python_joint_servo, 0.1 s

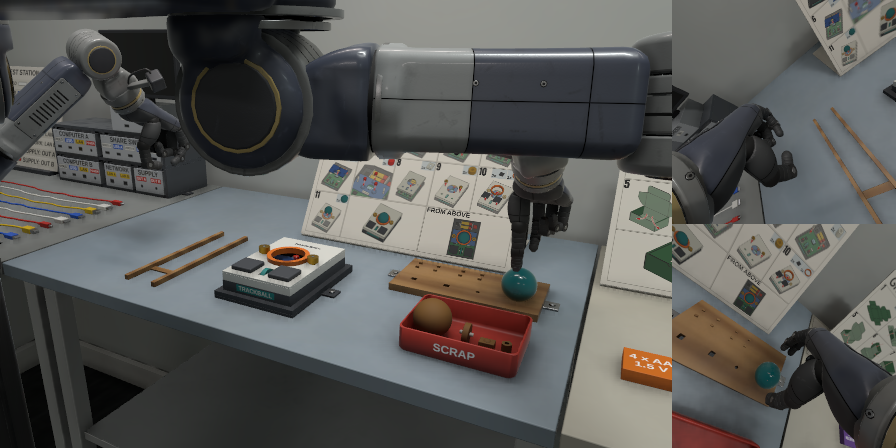R joints 74 90 -99 97 70 -48 32, 525 -352 87, 0 0 -100, 100 1 0, 73, tips 15 3 124, 24 91 126, 6 91 125, -10 40 66, -21 39 59. L joints 65 55 -58 117 47 -98 24, 459 286 152, 0 0 -100, -100 0 0, 14, tips 17 -26 107, 17 -67 108, 6 -44 74, -10 -40 66, -22 -39 60. Torso joints 519. Base. Camera -270 -466 382, 83 45 -32, 48 -88 0
right.servo_j([1.284, 1.572, -1.731, 1.692, 1.227, -0.831, 0.552])
right.gripper.move(0.073)
right.move_thumb(0.015, 0.003, 0.124)
right.move_index(0.024, 0.091, 0.126)
right.move_middle(0.006, 0.091, 0.125)
right.move_ring(-0.010, 0.040, 0.066)
right.move_little(-0.021, 0.039, 0.059)
left.servo_j([1.141, 0.961, -1.005, 2.042, 0.821, -1.703, 0.416])
left.gripper.move(0.014)
left.move_thumb(0.017, -0.026, 0.107)
left.move_index(0.017, -0.067, 0.108)
left.move_middle(0.006, -0.044, 0.074)
left.move_ring(-0.010, -0.040, 0.066)
left.move_little(-0.022, -0.039, 0.060)
torso.move(0.519)
base.move(0.000, 0.000, 0.000)

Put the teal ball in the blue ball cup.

right.servo_j([1.285, 1.559, -1.740, 1.690, 1.212, -0.823, 0.554])
left.gripper.move(0.015)
left.move_thumb(0.018, -0.026, 0.107)
left.move_index(0.018, -0.067, 0.108)
left.move_little(-0.021, -0.039, 0.059)
